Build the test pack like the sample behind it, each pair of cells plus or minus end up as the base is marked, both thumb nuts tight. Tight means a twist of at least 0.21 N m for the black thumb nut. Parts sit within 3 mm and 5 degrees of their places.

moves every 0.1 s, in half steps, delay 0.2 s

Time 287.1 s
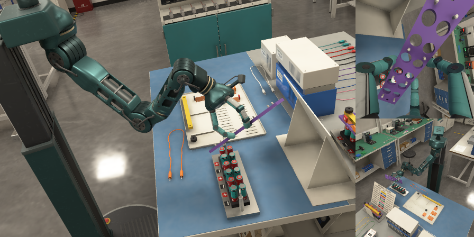C534 R521658449542572445443474422064t500449652i531518650m471517651e443658486

R476538497541542502500i497483497m505483496
R477540501543544504500i497483497m505483496
R480542504541544505500i497483497m505483496
R481542507541544505500i497483497m505483496
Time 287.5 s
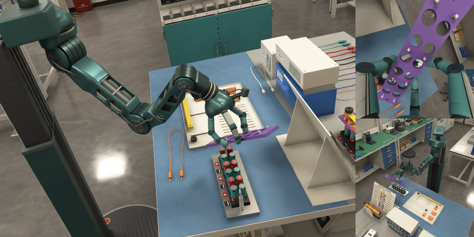C534 R515667449525588459421494439064t500449652i531518650m471517651e442658484

R482544511541544505500i497483497m505483496
R485546513540542504500i497483497m505483496
R486546512537538504500i497483497m505483496
R488542511531534504500i497483497m505483496
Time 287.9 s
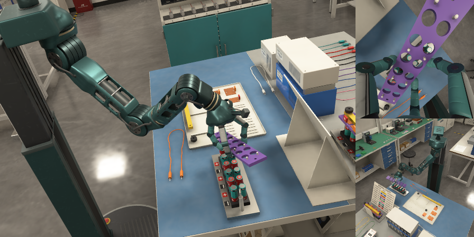C534 R511677452511598481406505467064t500449652i531518650m471517651e440659482

R491538510526528504500i497483497m505483496
R495532509516518503500i497483497m505483496
R497526506509510502500i497483497m505483496
R497514503504504501500i497483497m505483496
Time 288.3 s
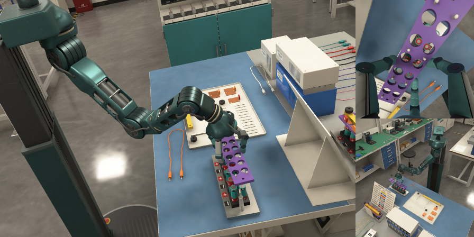C534 R509685454506600498401506488064t500449652i531518650m471517651e438661482

Ri497483497m505483496
Ri497483497m505483496
Ri497483497m505483496
R500500500i497483497m505483496
Ri497483497m505483496
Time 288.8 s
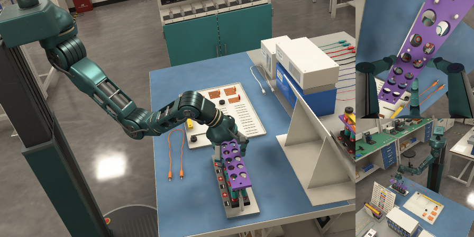C534 R509687454506600500401506490064t500449652i531518650m471517651e438661482

R500500500500502500500i497483497m505483496
Ri497483497m505483496
Ri497483497m505483496
Ri497483497m505483496
Ri497483497m505483496
R496506499502498504500i497483497m505483496
R491512498502498507500i497483497m505483496
R493512496i497483497m505483496
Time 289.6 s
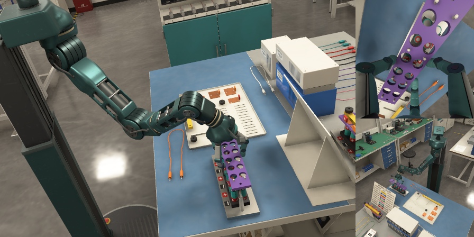C534 R509687454505600500401505491064t500449652i531518650m471517651e438661482

R497508497500500503500i497483497m505483496
R500506500i497483497m505483496
R501506501i497483497m505483496
R500508500i497483497m505483496
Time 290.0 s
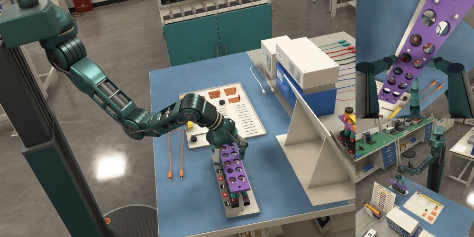C534 R508690454502600501400502490064t500449652i531518650m471517651e438661482

R499508501i497483497m505483496
Ri497483497m505483496
Ri497483497m505483496
Ri497483497m505483496
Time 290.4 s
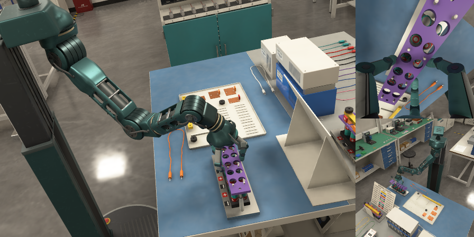C534 R508691454501600501400502490064t500449652i531518650m471517651e437661482

Ri497483497m505483496
Ri497483497m505483496
Ri497483497m505483496
Ri497483497m505483496
Ri497483497m505483496
R500500500i497483497m505483496
R500508500i497483497m505483496
R500516500i497483497m505483496
R500520500i497483497m505483496
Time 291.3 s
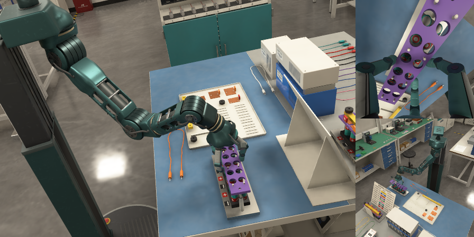C534 R508692454502600501400502490064t500449652i531518650m471517651e437661482

R500518500i497483497m505483496
R500514500i497483497m505483496
R500512500i497483497m505483496
R500510500i497483497m505483496
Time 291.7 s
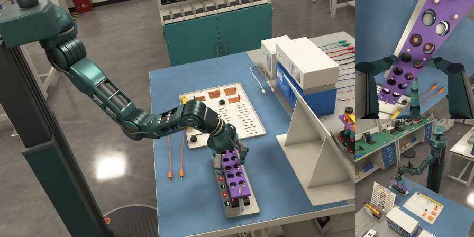C534 R508696454501600501400501490064t500449652i531518650m471517650e436662482

R500510500i497483497m505483496
R500510500i497483497m505483496
R500510500i497483497m505483496
Ri497483497m505483496
